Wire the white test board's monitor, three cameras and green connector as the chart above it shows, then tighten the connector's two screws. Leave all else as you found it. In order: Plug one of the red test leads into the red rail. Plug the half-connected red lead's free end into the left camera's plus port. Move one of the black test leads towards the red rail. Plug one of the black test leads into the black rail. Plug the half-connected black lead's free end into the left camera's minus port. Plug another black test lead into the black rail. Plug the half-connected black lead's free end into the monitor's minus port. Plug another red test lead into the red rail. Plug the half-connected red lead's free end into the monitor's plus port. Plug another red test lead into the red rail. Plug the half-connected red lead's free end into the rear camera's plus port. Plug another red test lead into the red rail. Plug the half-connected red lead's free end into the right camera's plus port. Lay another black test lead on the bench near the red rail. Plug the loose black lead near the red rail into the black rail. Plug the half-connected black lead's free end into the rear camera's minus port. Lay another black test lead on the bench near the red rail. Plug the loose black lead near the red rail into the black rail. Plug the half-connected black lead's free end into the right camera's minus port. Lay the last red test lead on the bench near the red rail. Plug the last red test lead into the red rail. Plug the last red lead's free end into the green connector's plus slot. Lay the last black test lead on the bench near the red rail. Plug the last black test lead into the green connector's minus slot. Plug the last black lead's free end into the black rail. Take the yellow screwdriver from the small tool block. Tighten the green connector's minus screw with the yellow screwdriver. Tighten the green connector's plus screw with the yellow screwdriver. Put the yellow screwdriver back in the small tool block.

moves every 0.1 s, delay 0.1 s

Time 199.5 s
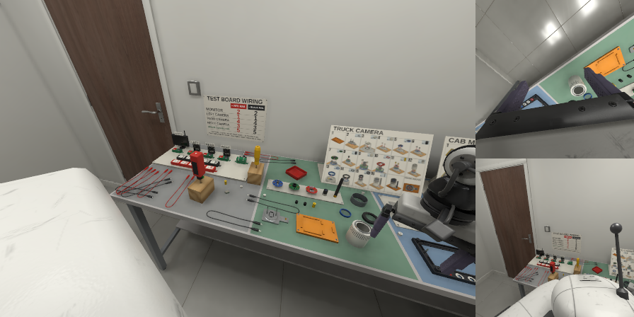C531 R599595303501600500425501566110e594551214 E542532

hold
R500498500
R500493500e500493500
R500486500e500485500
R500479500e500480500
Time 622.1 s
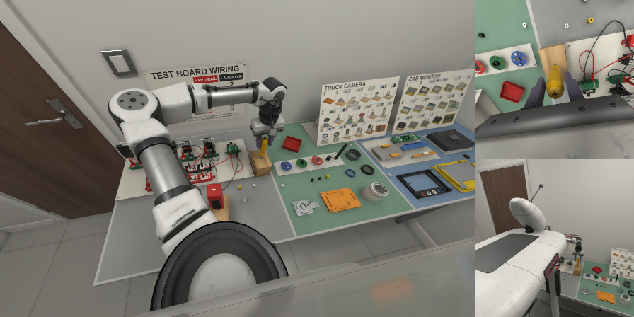C552 R529624364501600497403500475045e450556323 E489552

hold
hold
hold
R500490500
R500477500
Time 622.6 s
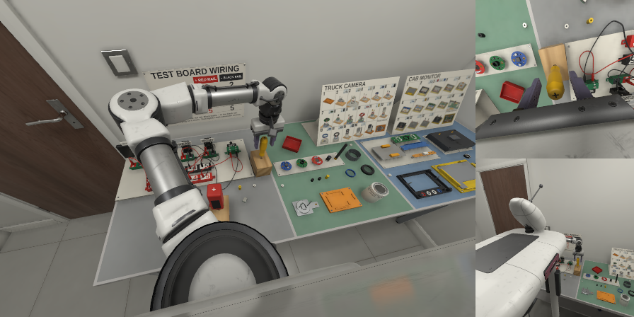C552 R529624364501600496403500475056e450556323 E489552

R499465500e500482494
R497460497500500500522e498478491
R488460487
R479465477500500500540
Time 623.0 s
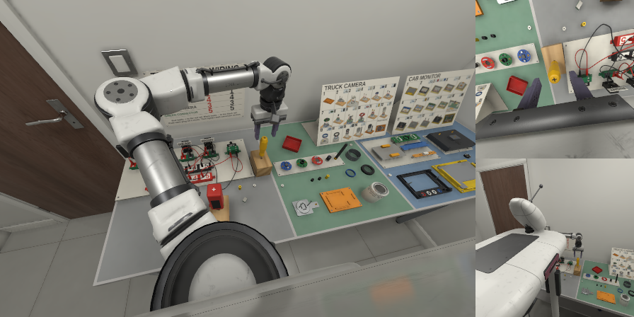C552 R528608362501600497403500475056e450550320 E489552

R474473473500500500538e473500478
R475480473500500500534e474508480
R479487478
R485491484
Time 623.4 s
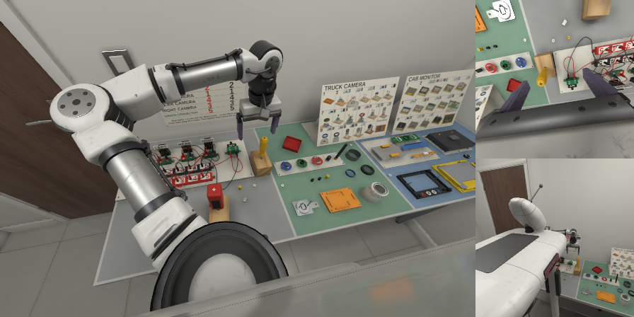C552 R518597351501600497403500475110e439548311 E489552

R492495491
hold
hold
hold
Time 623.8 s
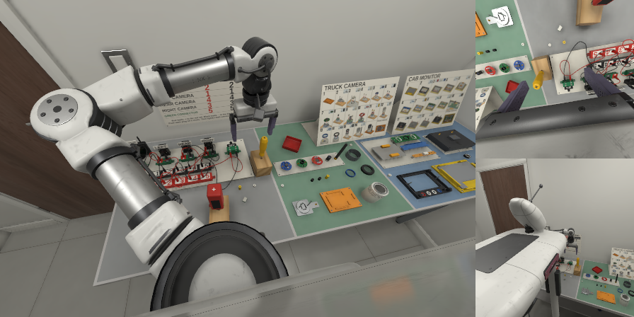C552 R515596348501600497403500475110e435547306 E489552

hold
hold
hold
hold
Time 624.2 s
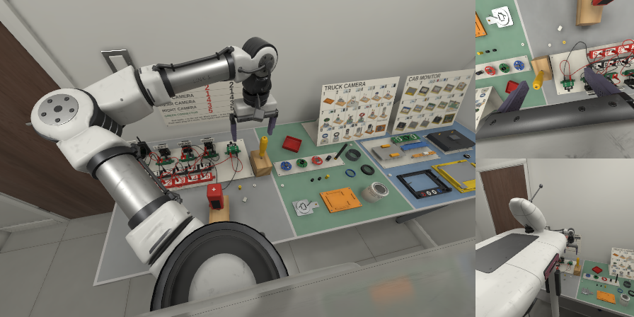C552 R515596348501600497403500475110e435547306 E489552

hold
hold
hold
hold
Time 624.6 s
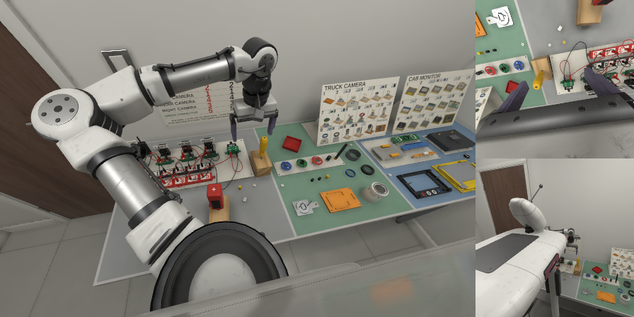C552 R515596348501600497403500475110e435547306 E489552

done
